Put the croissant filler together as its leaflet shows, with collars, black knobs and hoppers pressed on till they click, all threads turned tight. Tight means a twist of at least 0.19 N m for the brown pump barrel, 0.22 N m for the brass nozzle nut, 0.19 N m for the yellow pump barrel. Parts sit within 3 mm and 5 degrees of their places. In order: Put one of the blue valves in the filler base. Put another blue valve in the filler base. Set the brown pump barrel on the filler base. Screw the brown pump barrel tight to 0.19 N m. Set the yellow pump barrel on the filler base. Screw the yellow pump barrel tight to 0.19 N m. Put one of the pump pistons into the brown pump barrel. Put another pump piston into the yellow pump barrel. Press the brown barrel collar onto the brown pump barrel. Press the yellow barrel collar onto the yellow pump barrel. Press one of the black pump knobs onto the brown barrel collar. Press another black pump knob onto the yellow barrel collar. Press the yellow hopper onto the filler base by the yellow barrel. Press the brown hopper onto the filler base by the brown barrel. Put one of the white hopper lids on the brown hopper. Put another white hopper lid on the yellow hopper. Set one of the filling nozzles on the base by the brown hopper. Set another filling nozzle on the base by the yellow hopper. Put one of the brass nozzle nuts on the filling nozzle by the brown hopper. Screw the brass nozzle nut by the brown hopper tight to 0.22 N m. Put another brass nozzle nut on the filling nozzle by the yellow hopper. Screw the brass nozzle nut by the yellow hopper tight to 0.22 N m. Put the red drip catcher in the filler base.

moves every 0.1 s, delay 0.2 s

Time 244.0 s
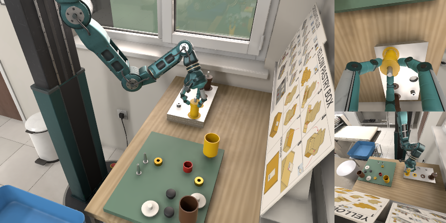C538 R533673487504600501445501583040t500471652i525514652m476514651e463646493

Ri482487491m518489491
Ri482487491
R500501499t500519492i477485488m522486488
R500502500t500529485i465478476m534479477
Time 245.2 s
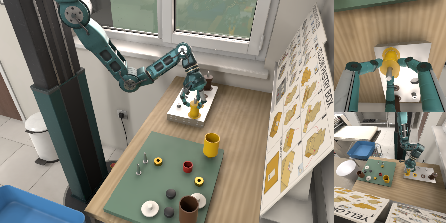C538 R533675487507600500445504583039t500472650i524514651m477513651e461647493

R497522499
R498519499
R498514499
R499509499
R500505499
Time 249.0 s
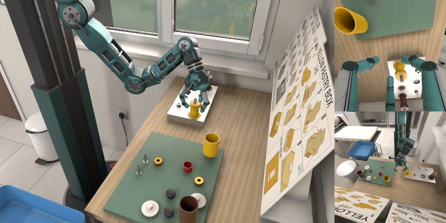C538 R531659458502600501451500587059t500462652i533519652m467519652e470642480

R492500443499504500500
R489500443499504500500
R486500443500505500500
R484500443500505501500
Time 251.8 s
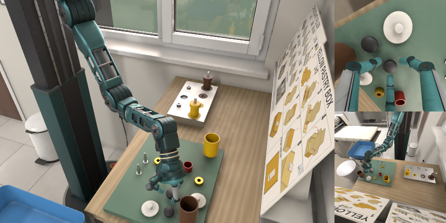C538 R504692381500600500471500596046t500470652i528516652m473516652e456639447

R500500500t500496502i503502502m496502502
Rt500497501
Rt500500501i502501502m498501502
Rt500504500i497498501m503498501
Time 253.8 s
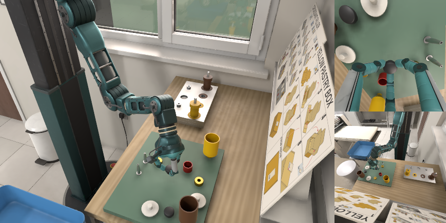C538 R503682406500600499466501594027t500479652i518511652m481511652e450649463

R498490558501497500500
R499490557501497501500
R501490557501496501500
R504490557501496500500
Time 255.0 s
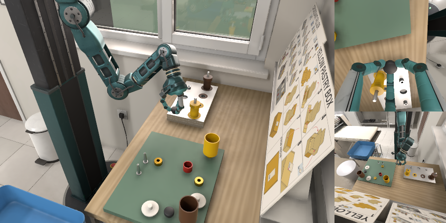C538 R511669474500600499454501589027t500479652i518511652m481511652e449653487

R526490551501496500500
R528490550501496500500
R530489548501497500500
R531489548501497500500
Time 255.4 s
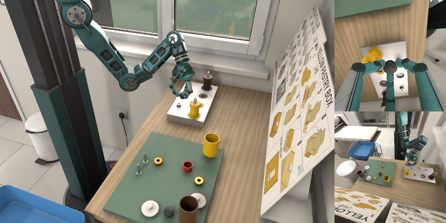C538 R522665498500600500448500586027t500479652i518511652m481511652e462646499

R532490547500497500500
R533490547500497499500
R533490546501497499500
R533490546501497499500
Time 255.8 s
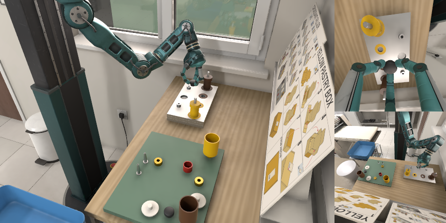C538 R536660518499600499445500583027t500479652i518511652m481511652e474635510

R532492546501496500500
R531494545
R529497540500497499500
R520504528
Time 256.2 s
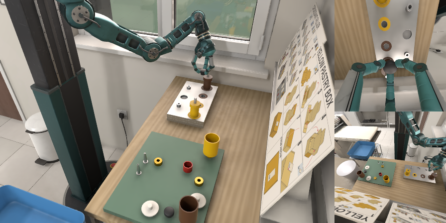C538 R548657535499600500441500581027t500479652i518511652m481511652e482624519

R510509514
R504508504
hold
hold
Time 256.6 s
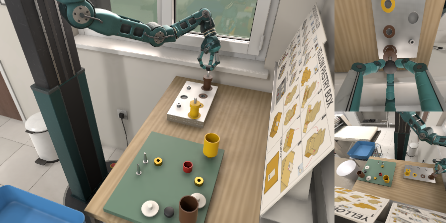C538 R555659545500600499440500580027t500479652i518511652m481511652e488609526

Ri482488490m518488490
R500501500i482488490m518488490
R500502500i482488490m518488490
R500504499i482488490m518488490
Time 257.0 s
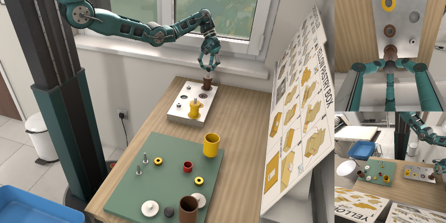C538 R555659545500600500440500580027t500479652i518511652m481511652e488609526

R500504499i482488490m518488490
R500505499i482488490m518488490
R500505500i482488490m518488490
R500506500i482488490m518488490
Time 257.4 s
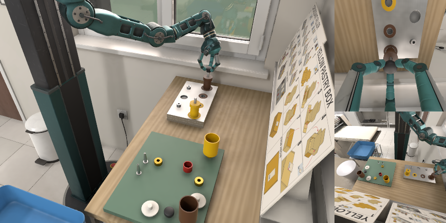C538 R555661545500600500440500580027t500479652i518511652m481511652e488609526

R500505500i482488490m518488490
R500504499i482488490m518488490
R500502499i482488490m518488490
Ri482488490m518488490
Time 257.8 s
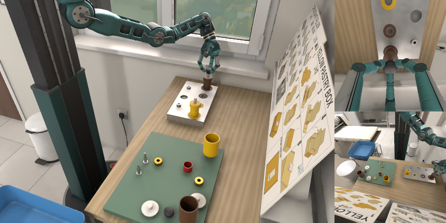C538 R555663545500600500440500580027t500479652i518511652m481511652e488610526

R500500500i482488490m518488490
Ri482488490m518487490
Rt500519490i477485486m523485486
R500502500t500530481i465478472m535478472
R500504500t500536476i459475463m541475463
R500507499i459475463m541475463
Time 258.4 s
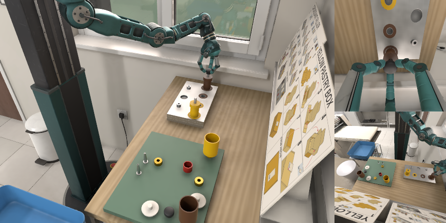C538 R555664545500600500440500580026t500479652i518511652m481511652e488610526

R499510499t500535476i459475463m541475463
R498514499i459475463m540475463
R498518499500500501500i459475463m540475463
R498520499
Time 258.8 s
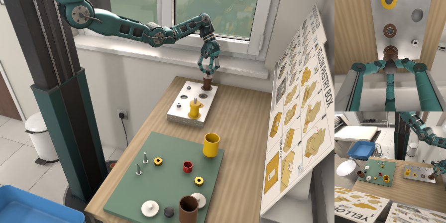C538 R555664545501600500440501580025t500480651i518510651m481511651e487610526

R498522499
R498522498
hold
R499518498
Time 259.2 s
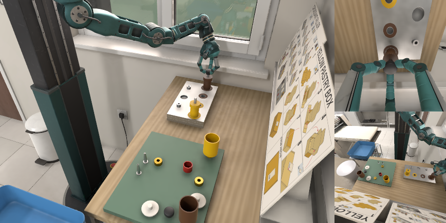C538 R555665545502600501440501580025t500479651i518510651m482511651e487610526

R499514498
R500509499
R500505499
R501501499
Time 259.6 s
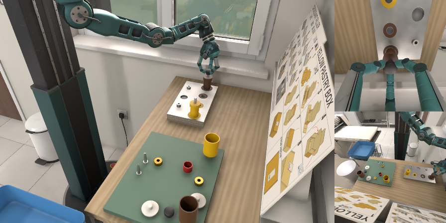C538 R555665545502600500439501580025t500479651i518510651m482511651e487610526

R501499499
R500498499
hold
R500499499
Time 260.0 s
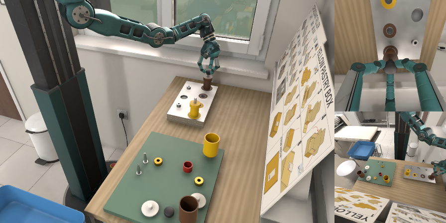C538 R555665545500600500440500580025t500479651i518510651m482511651e487610526

hold
Rt500527484i466480474m533481475
Rt500510496i487492494m513493494
Rt500499500i500500501m500500501
Rt500499500i501500500m499500500
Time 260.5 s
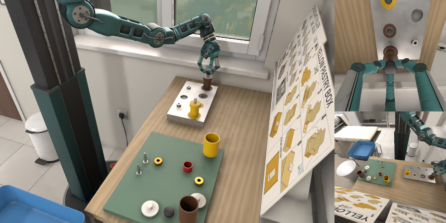C538 R555665545500600500440500580025t500479651i518510651m481511651e487610526

Rt500499499i501501499m499501499
Rt500499499i501501499m499501499
Rt500495500i505503500m496502500
R500500500t500493501i506504500m495503500
Rm495503501
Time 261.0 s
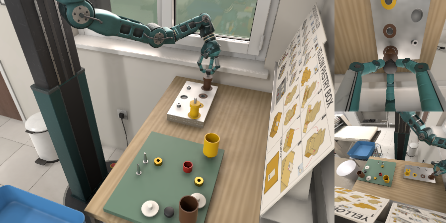C538 R555664545500600500440500580032t500476651i521512652m479512651e488610526

R500493500i503502501
R499483499t500499501
R500479487500502500500
R500485466500504500500
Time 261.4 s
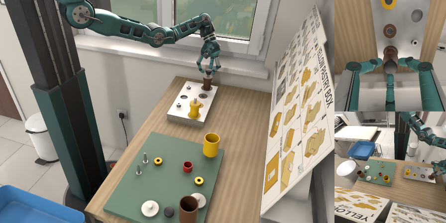C538 R555662545500600500440500580044t500470652i527515652m474515652e488610526

R499494450500506500500
R499499443500506500500
R500501442500506501500
R500502443500507501500
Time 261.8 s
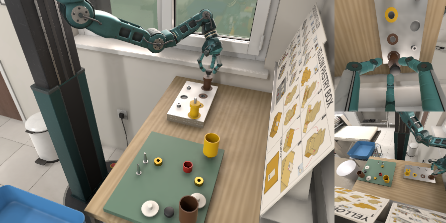C538 R555657530501600500445500583045t500470652i527516653m473515652e487618516

R499502444500507500500
R499502444499507500500
R499502444499506500500
R499502444500506500500
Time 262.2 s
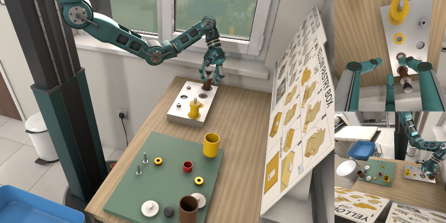C538 R555658509500600501452500588045t500470652i527516653m473515652e487623507

R498502443500507500500
R496502444500507500500
R494502444499506500500
R492502444499506500500
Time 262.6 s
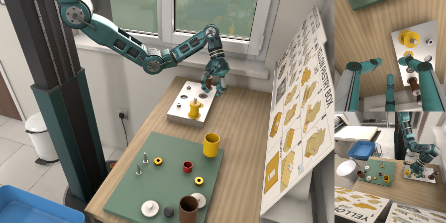C538 R554659483500600501462500592045t500470652i527516653m473515652e486627492

R490502444500507500500
R489501445500507500500
R487501445499507500500
R485502445499507500500
